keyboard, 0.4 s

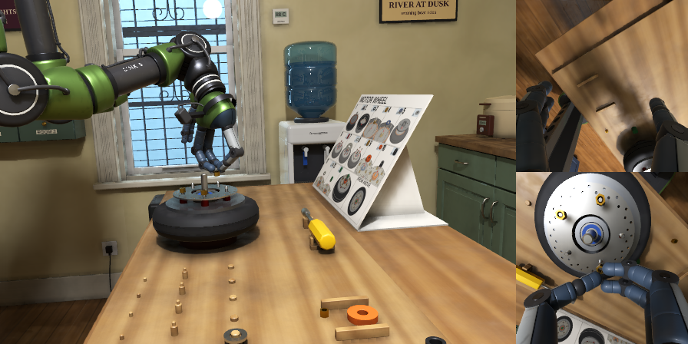R -82 150 825, 0 100 0, -73 0 69, 0, tips 0 -8 130, 12 9 131, -12 5 129. L -138 115 1154, 0 100 0, 87 0 -49, 126, tips 0 75 145, 12 -74 147, -12 -74 146. Base. Camera 284, -1 18 98, 100 4 0

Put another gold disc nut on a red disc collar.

R> d1 f7 s1 q1
